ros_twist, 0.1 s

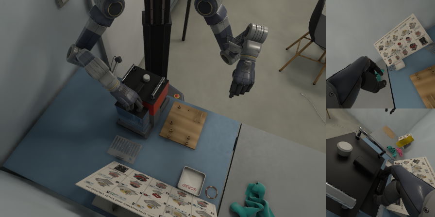R 423 -146 225, 1 -1 -100, 47 88 0, 56, tips 15 13 124, 24 82 125, 6 86 125, -10 41 63, -22 40 56. L 458 272 345, 25 -10 -96, -91 33 -26, 6, tips 15 -32 124, 16 -62 126, 7 -44 74, -10 -40 66, -21 -39 59. Base. Camera 908 -66 1068, -48 7 -88, 7 100 4

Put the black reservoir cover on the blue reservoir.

right_twist: {linear: {x: -0.002, y: -0.002, z: 0.046}, angular: {x: 0.00, y: 0.00, z: 0.00}}
right_gripper: {position: 0.051}
right_thumb: {thumb_x: 0.000, thumb_y: 0.000, thumb_z: 0.000}
right_index: {index_x: -0.002, index_y: -0.014, index_z: -0.004}
right_middle: {middle_x: 0.000, middle_y: -0.022, middle_z: 0.001}
right_ring: {ring_x: 0.000, ring_y: 0.000, ring_z: 0.000}
right_little: {little_x: 0.000, little_y: 0.000, little_z: 0.000}
left_twist: {linear: {x: 0.000, y: 0.000, z: 0.000}, angular: {x: 0.00, y: 0.00, z: 0.00}}
left_gripper: {position: 0.006}
left_thumb: {thumb_x: 0.000, thumb_y: 0.000, thumb_z: 0.000}
left_index: {index_x: 0.000, index_y: 0.000, index_z: 0.000}
left_middle: {middle_x: 0.000, middle_y: 0.000, middle_z: 0.000}
left_ring: {ring_x: 0.000, ring_y: 0.000, ring_z: 0.000}
left_little: {little_x: 0.000, little_y: 0.000, little_z: 0.000}
cmd_vel: {linear: {x: 0.000, y: 0.000}, angular: {z: 0.00}}
